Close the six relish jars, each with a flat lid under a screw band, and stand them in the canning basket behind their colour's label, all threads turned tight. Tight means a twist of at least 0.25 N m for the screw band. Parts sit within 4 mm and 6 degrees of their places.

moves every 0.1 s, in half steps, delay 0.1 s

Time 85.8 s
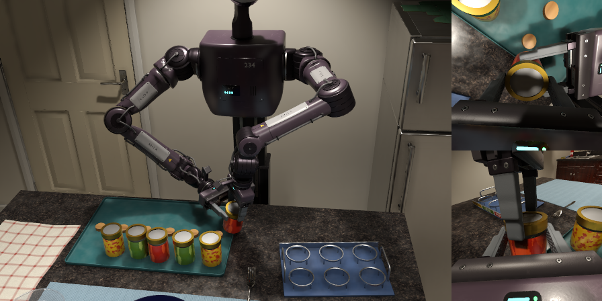C529 R500750582564521426424500435062e400687642 L499748583484597520462475589069e577648583

hold
hold
hold
R502498502500500500518
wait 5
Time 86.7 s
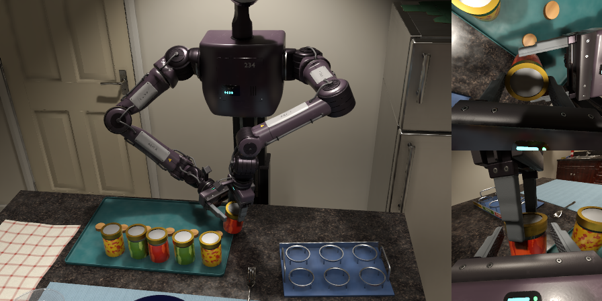C529 R500750582564521426424500435080e400687642 L499748583484597519461476589069e576648583

L499488506495500497500
R502500502 L496476509484500487500e466470497
L493470513476500479500
L494472511474500478500
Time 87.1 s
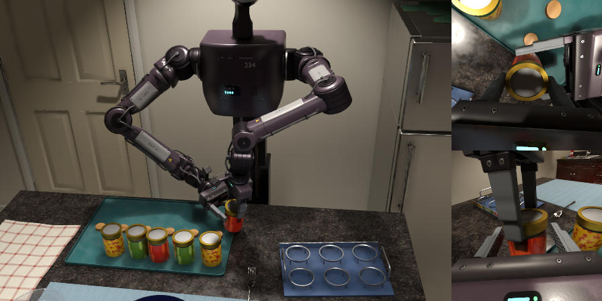C529 R500750582564521426424500435080e400687642 L499745583491599511460486591069e573645583

L495476507481500484500
L499484504
L504494501498500500500
hold
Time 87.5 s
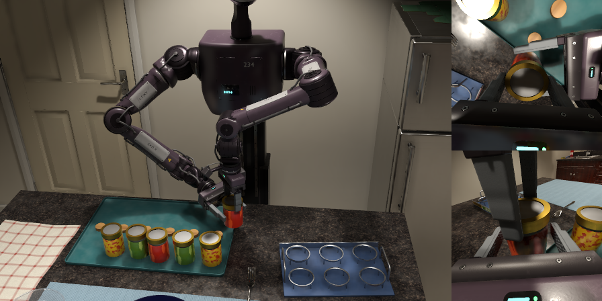C529 R499750582564521426424500435080e400687642 L497742585500600500459500591069e564640583

R504498501500500500470
hold
hold
hold
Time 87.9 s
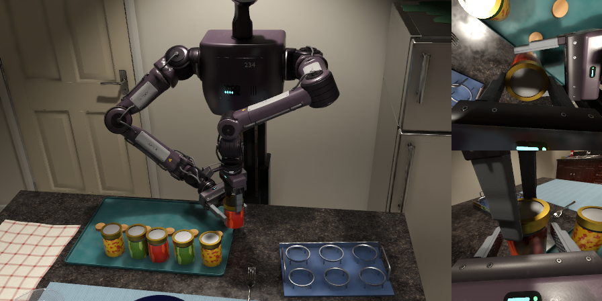C529 R500750582564521426424500435075e400687642 L498742584500600500459500591069e564640583

hold
R504500503
hold
hold
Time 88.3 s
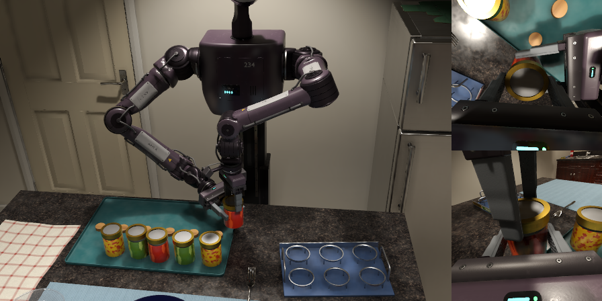C529 R500750582564521426424501435063e400687642 L498742584500600500459500591069e564640583

hold
hold
L502496502500532500500
L502496502500566500500
L502496502500588500500e485474505
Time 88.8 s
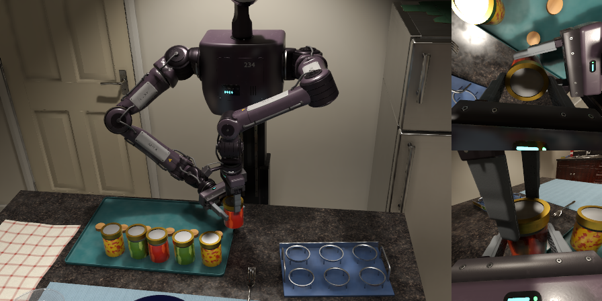C529 R500750582563521426424501435063e400687642 L498742584500600500483500598069e563639583

L501496504500602500500
L501496504500608500500e480468508
L501496504500608500500
L504496503502608500500
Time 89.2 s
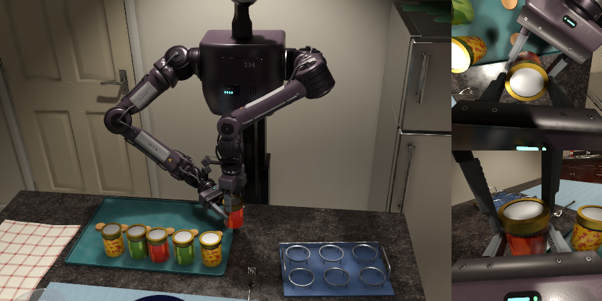C529 R500750582564521426424501435063e400687642 L498742585500600499550500587069e561633584

L504496503502610498500e477468512
L504496503500610498500
L502496502500608500500e477468514
L502496502500608500500
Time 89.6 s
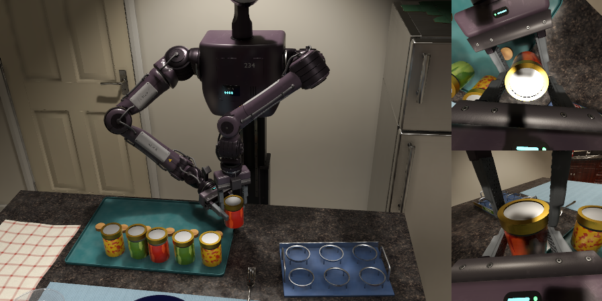C529 R500750582564521426424501435063e400687642 L498742584500600500598500522069e557627586

L504496503500608500500
L504496503500608498500e489494504
L504496503500608498500e498506498
R502500500500500502500 L504498503500608500500e500506498
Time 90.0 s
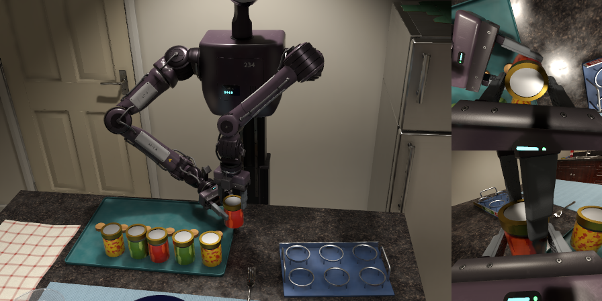C529 R500750582564521426424501435063e400687642 L498743585500600500576499435069e553622588

L504498503500606500500
L504496503500590500500e498500502
L504496503502572500500e505506497
L504496503502552500500
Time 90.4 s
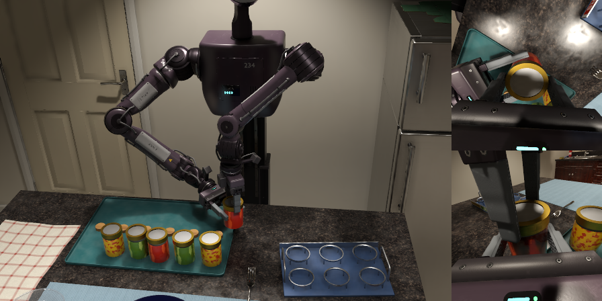C529 R499750582562521425423500436063e400687642 L498743585500600500526500403069e553622589

L504496503500534500500
L502498502500518500500
L502498502
hold
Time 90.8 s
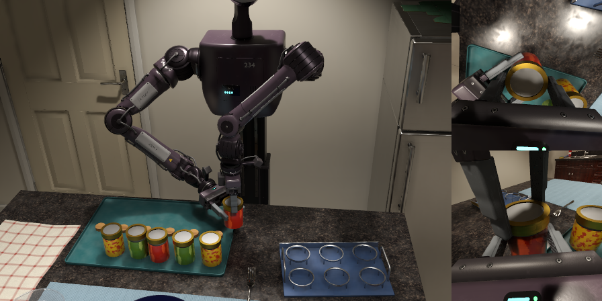C529 R499750582563521425423500436063e400687642 L498743584500600500505500400069e553621589

hold
R504496503500498500521
hold
hold
hold
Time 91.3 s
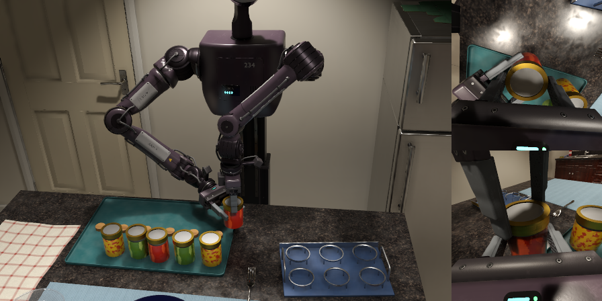C529 R500750582563522425423500436065e400687642 L498742585500600500505500400069e553621589

hold
hold
R493500513e491500515 L509490496e513506496
R473500531e476496538 L520480482e532508492
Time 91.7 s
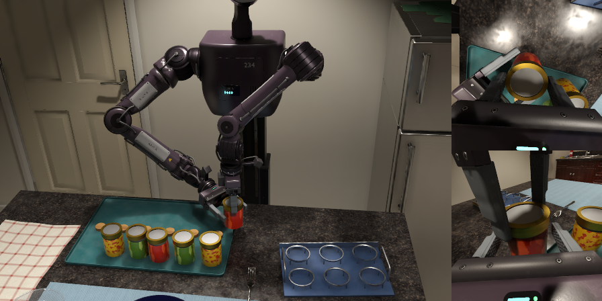C529 R499750583563521426424500435084e399687643 L498742584500600500504500400069e554622589

R442500544500502500500e463484552 L536472464e549502491
R408502543498506500500e455470571 L549466447e563504492
R384504528498510500500e455462575 L558468434e564504494
R374504509500512500500 L561476429e562512496
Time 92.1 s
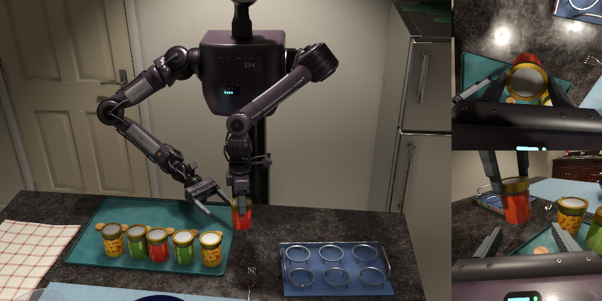C529 R480751591560521423421500439084e390681658 L508736573500600500505500400069e567622587

R373504495500514500500 L562482427e558522495
R371506491500516500500 L564488425e552526496
R371504493500516500500 L564490427e544528496
R371504495498516500500 L563492429e531520498
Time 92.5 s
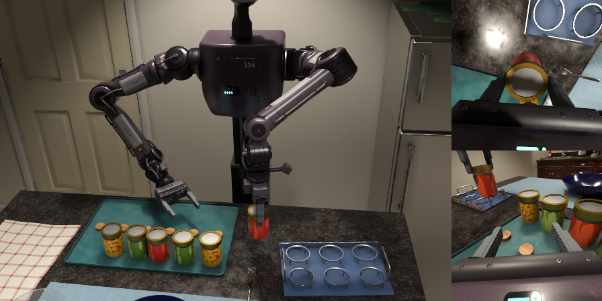C529 R451752589551522417415500448084e384672667 L521734556500600501504501400069e579627586

R371504495498516500494 L561490429e523518498
R371506495500516500500 L563492429e517522497
R371504495500518502500 L562494427e511526496
R371504495500518502500 L564500427e503528495
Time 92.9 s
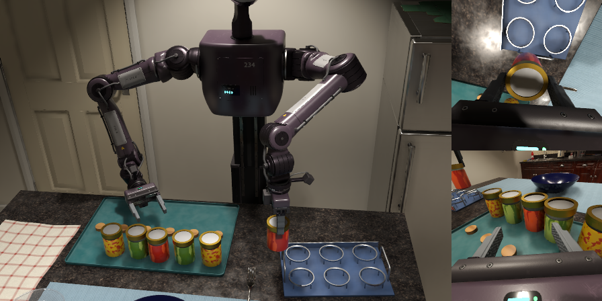C529 R421753588540521411409500459080e383668672 L534733540500600501504501400069e584632586

R377504492500514500500 L558504432e489526492
R393504487500508500500 L550510445e484526491
R414502481 L537510458e484528491
R441500480 L525508474
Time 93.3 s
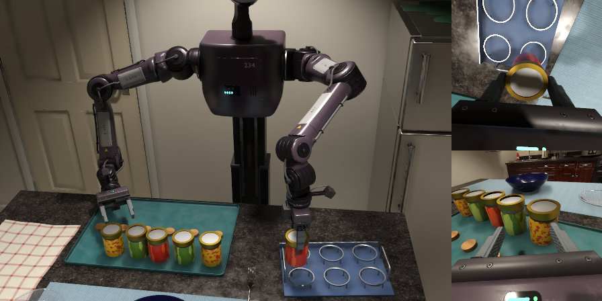C529 R397755584535521409406500465078e383669672 L545736526500600501504501400069e583637585

R468498486 L515504489
R491500496
L505496503
hold
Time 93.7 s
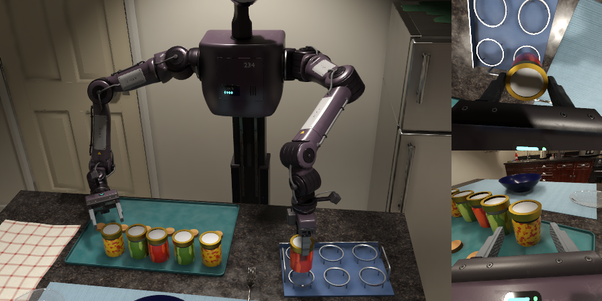C529 R393755582535521409406500465078e384670671 L546737524500600500504500400069e583638585

hold
hold
hold
R502496500
hold
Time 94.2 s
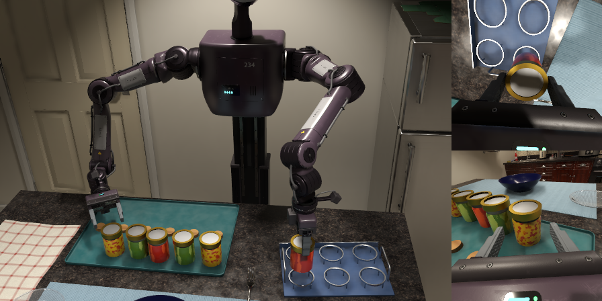C529 R393755582534521409406500465078e384670671 L547737524500600500505500400069e583638585

R504496503
hold
hold
R509512485500500500497 L504516503
R514528468498500500497 L504538503
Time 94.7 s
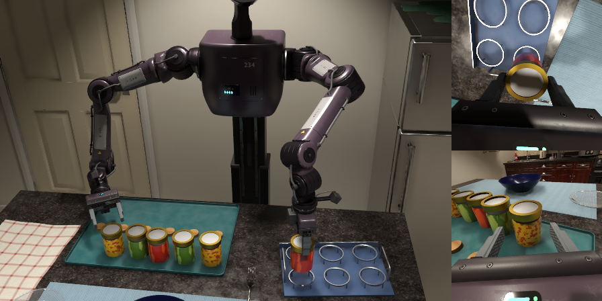C529 R393755582534521408406500465078e384672670 L547737524500600500505500400069e582639584

R521530457 L504550503
R521524455 L502550502
R518516459 L501544504
R517508465 L503534505
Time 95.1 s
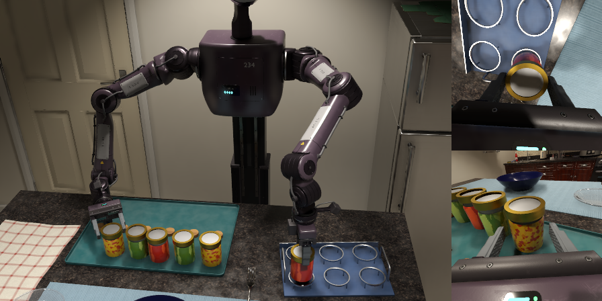C529 R397762572535520408406500465075e388679663 L547749524500600500505500400069e580646583

R513502476 L503522505
R509500484 L503514505
hold
hold
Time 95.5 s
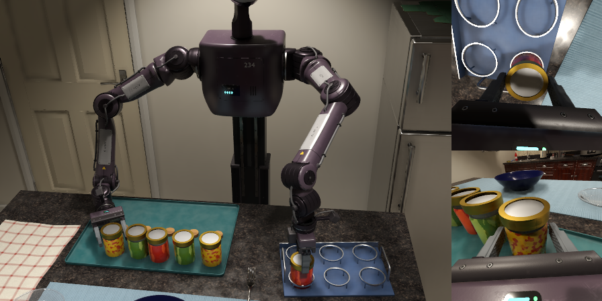C529 R399763567534520408406500465075e389681661 L547753524500600500505500400069e579648583

L504500503
hold
R504496501
hold
L504496503
hold
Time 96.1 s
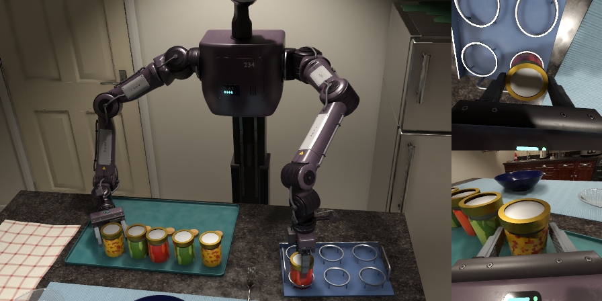C529 R399763566534521408406500465075e389681661 L547753524500600500505500400069e579648583

hold
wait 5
R502498502500500500475 L501498504500500500513
hold
hold
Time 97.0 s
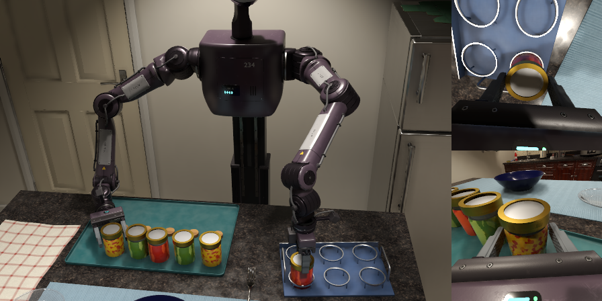C529 R399763566534521408406500465075e389681661 L547753524500600500505500400069e579648583

hold
hold
hold
R501494506 L504496503
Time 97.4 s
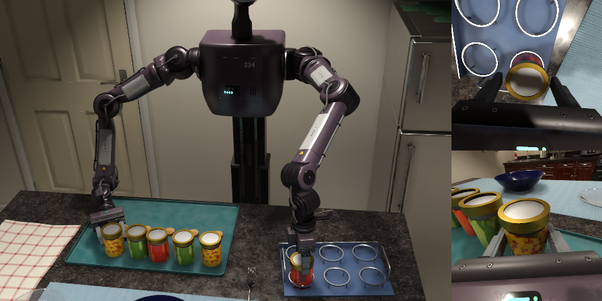C529 R399763566534521408406500465063e389681661 L547753525500600500505500400082e579648583

R496482522 L504482503
R489468543 L501464506500494500500
R486456571 L492444519500466500500
R499454586500496500500 L481434535500438500500
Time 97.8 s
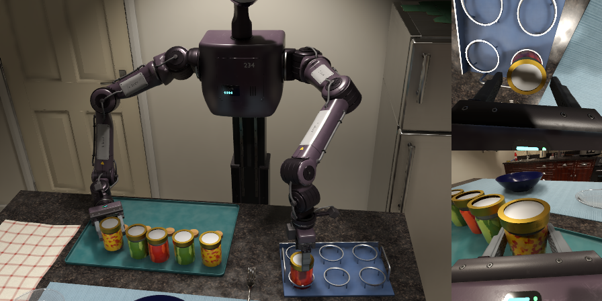C529 R396758575534521408406500465063e385674668 L546746526500600500516500401082e582644584

R547464562498492500500 L468444549498416500500
R594478529498490500500 L460460557500404500500
R619488505498488500500 L455476560500400500500
R619492495500488500500 L453486562500398500500
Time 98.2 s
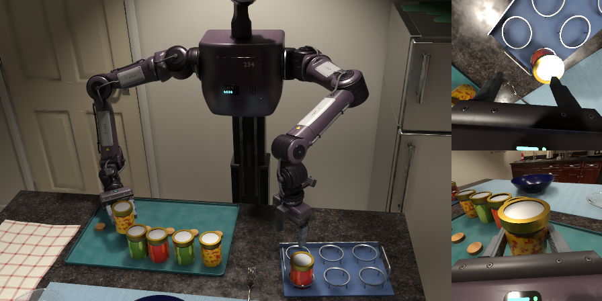C529 R412753584540521411409500459063e383668673 L537736537500600499575499434082e588643585

R619494497500488500500e504510480 L448490565500398500500
R618492501500488500500e505512475 L447492569500398500500e489514496
R616492503500490500500e507518473 L447492569500400500500e483498495
R614492502498490500500e510522471 L450492566500402502500e476488495
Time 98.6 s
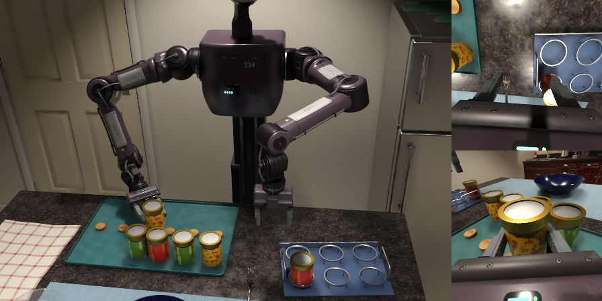C529 R438752583547521414412500452063e384670668 L525735551501600499600499505082e587645585

R612492502498488500500e513526466 L453492564500404502500e473486495
R612494500500490500500 L453494564500402500500e465486493
R612494500500490500500 L453494564502402500500e458482494
R614492502500488500500 L453494564502402500500e460488494
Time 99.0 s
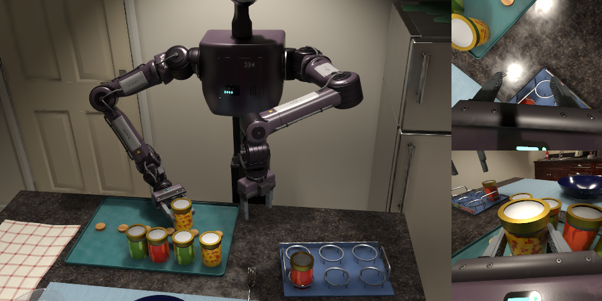C529 R462751583554521418416500445063e387676661 L513734565500600500571500571082e581642584

R612492502500490500500 L451492564500402500500e460488494
R612492500500490500500 L451494564500402500500e456482495
R607494503500488500500 L455494560500402500500e449466500
R599494503500490500500 L461494553500400500500e451466502
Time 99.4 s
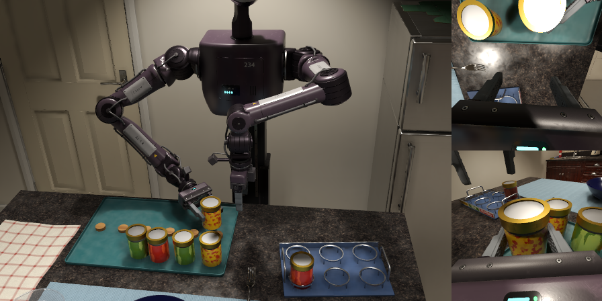C529 R486751582560522423421500438063e393684651 L502733578500600500504500600082e571637583

R577494503498492500500 L471494541500418500500e467484502
R555494501498494500500 L482496531500446500500e475496501
R533496500 L491498516500472502500e485500501
L496498507500490502500e494498501
